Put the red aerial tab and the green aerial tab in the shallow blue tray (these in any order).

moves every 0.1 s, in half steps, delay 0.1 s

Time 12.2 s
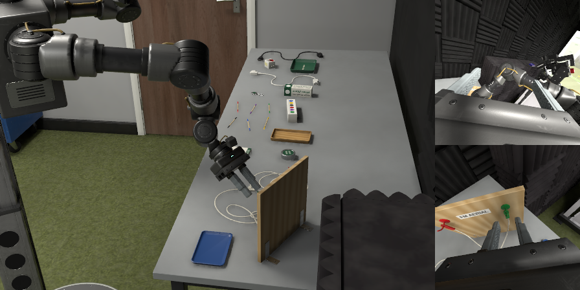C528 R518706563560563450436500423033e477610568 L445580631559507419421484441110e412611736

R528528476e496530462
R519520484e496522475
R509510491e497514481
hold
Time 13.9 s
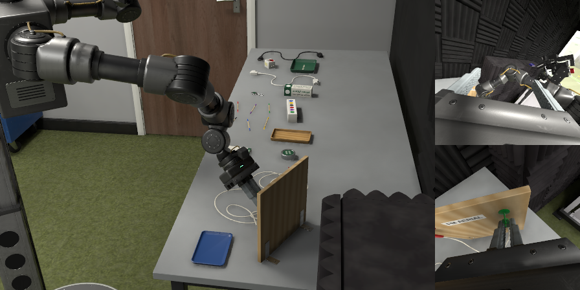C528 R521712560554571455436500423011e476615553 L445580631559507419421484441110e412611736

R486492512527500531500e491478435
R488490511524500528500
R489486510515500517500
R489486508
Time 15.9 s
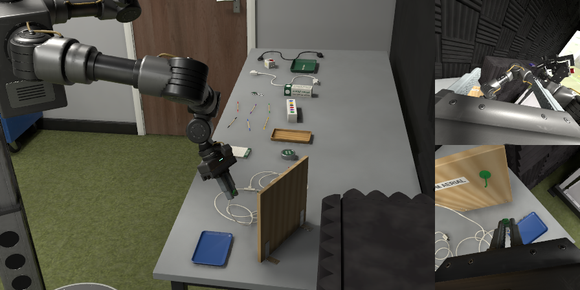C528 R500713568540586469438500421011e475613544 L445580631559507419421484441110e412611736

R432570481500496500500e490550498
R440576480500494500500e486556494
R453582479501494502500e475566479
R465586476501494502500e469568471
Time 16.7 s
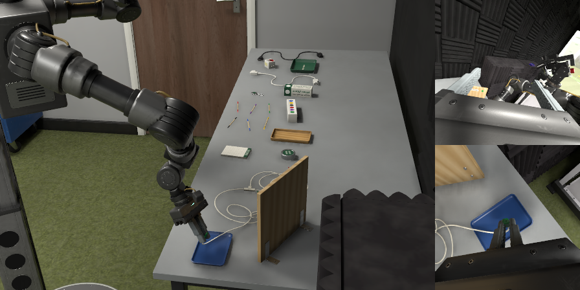C528 R480745560541587471443499418011e466637539 L445580631559507419421484441110e412611736

R504524495
R503514496
R502506499
R500502500
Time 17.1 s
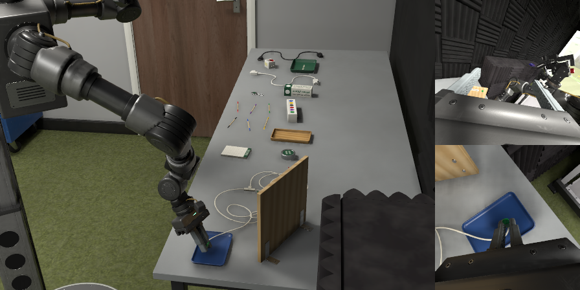C528 R481751558541587471443500418011e465640538 L445580631559507419421484441110e412611736

hold
hold
R506500499
R514500497499500498522
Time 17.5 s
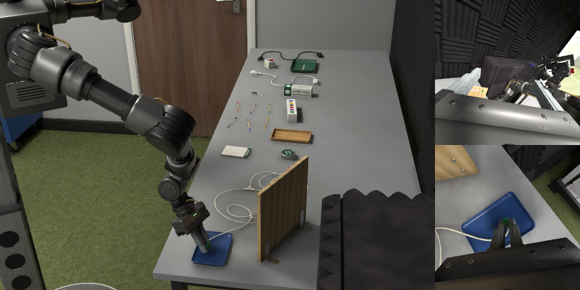C528 R481751558541587472443500418011e465640538 L445580631559507419421484441110e412611736

hold
R504500500
hold
R500496500
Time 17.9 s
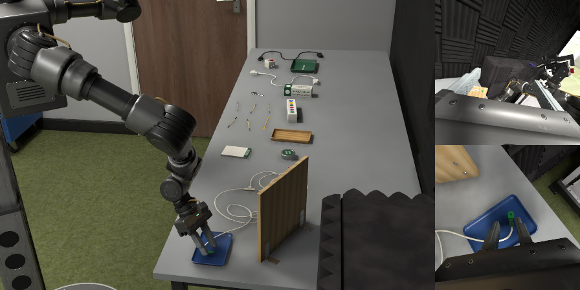C528 R483751558542586471443500418033e465640539 L445580631559507419421484441110e412611736

R500480500499502498500
R499458498497506495500
R500438496493512490500
R502430495489516488500
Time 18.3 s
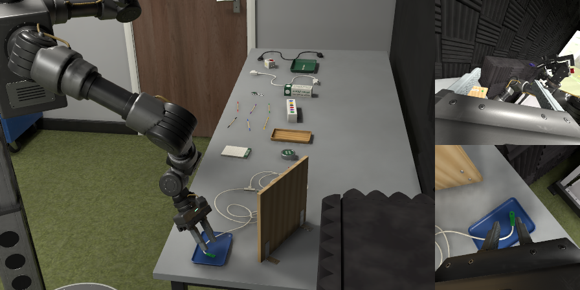C528 R483745557543585469441500419033e466639538 L445580631559507419421484441110e412611736

R504450498493510490500
R503480501495504496500
hold
hold
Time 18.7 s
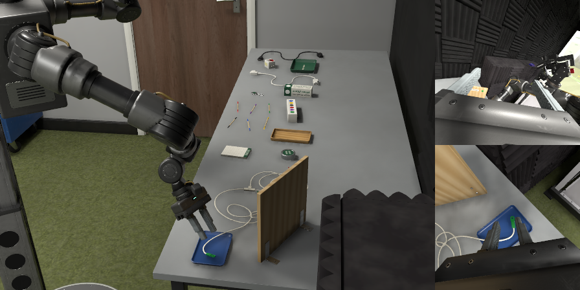C528 R483737557545581463436500423033e467638540 L445580631559507419421484441110e412611736

R510474506495500496500e513486525
R520444517493500490500e526466554
R541432535492500489500e534450577
R557436549490500489500e533442598
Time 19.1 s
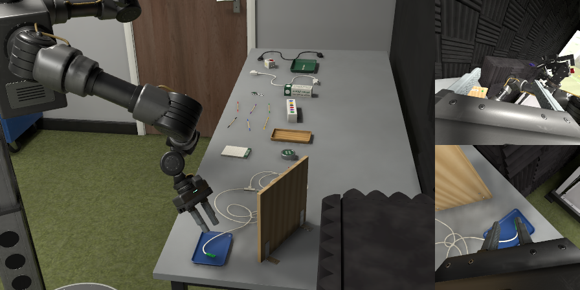C528 R486730559549578460436501423033e469635546 L445580631559507419421484441110e412611736

R569444559490500489500e528438610
R574452560490502489500e517448602
R577460561491502491500e506466585
R577466561493500490500
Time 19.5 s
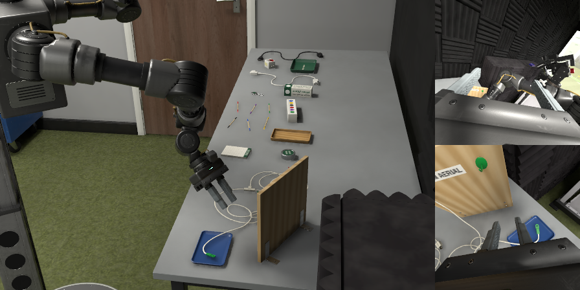C528 R501719572554571455436500423033e475623566 L445580631559507419421484441110e412611736

R580470562493500490500
R582472561493500490500
R585474559493498490500
R588476556493498490500
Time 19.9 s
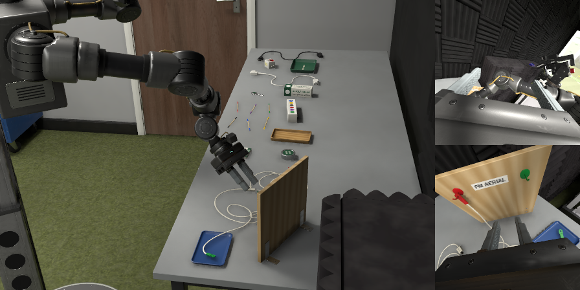C528 R518712585558565451436500423033e474620580 L445580631559507420421484441110e412611736

R590478548494500492500
R591480540495500494500e474530550
R578482520497498495500e482530530
R555490498e490520512
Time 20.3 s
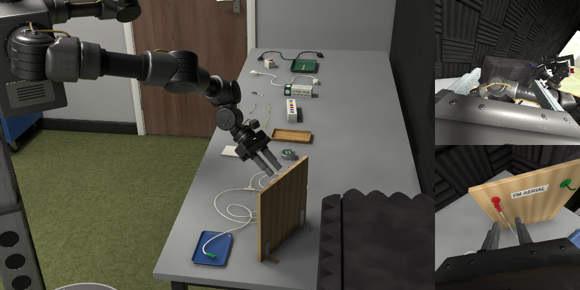C528 R537708595561560448435500424033e469624593 L445580631559507420421484441110e412611736

R533494494e497510499
hold
hold
hold
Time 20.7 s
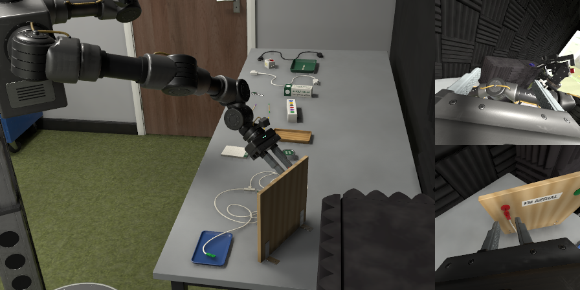C528 R543707594562559448436500423033e468627595 L445580631559507419421484441110e412611736

R510508493
R520518483e494526497
R523522479e490532498
R521520480e487530505
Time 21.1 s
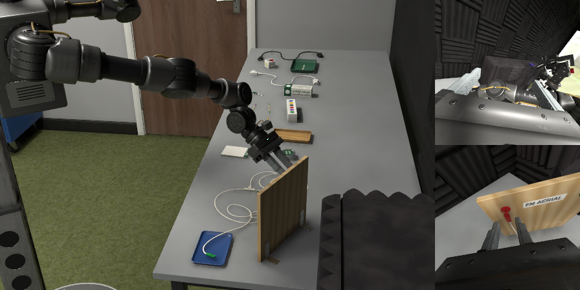C528 R546709592562559448436500423033e467629595 L445580631559507419421484441110e412611736

R514514488e489522508
R506508495500500500500e493514504
R502502499e496508502
hold
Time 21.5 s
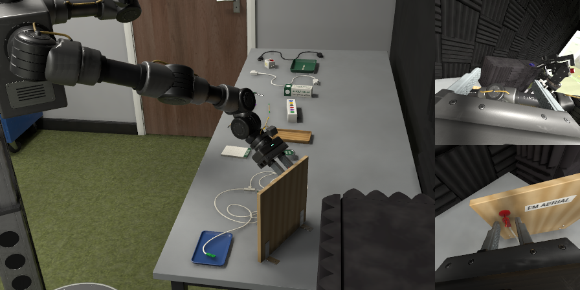C528 R548712589562559448436500423033e465634596 L445580631559507419421484441110e412611736

hold
R500500500500500500467
hold
hold
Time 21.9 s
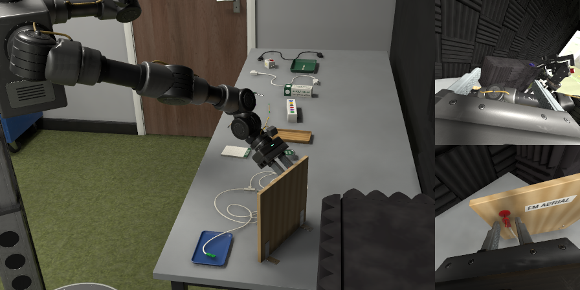C528 R548712589562559448436500423032e464635596 L445580631559507419421484441110e412611736

hold
hold
hold
R500500500501500502500
R496500505510500511500
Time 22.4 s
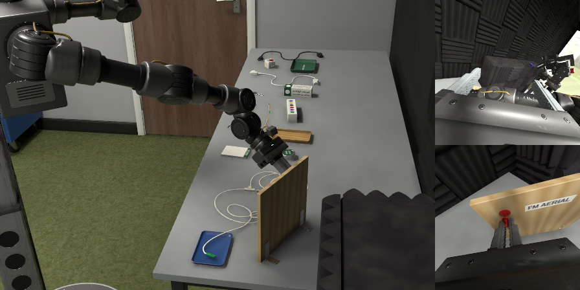C528 R548712589562559448436500423009e464635596 L445580631559507419421484441110e412611736

R489498508518500522500
R484496513524500528500
R484496513525500530500
R484492513526500532500
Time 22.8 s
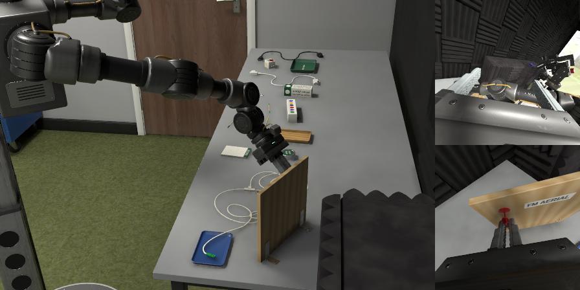C528 R546712591554572455436500423009e469628590 L445580631559507419421484441110e412611736

R484488513525500530500
R488484511517500520500
R491484509
R489486508503500501500
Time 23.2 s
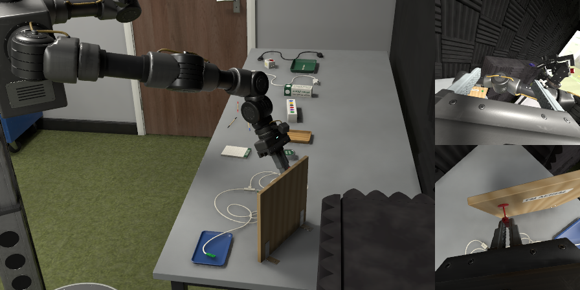C528 R543710593538587468436500423009e473621585 L445580631559507419421484441110e412611736

R484488513500500500500
R473492521495500496500
R466496529493500490500
R476500519494500492500
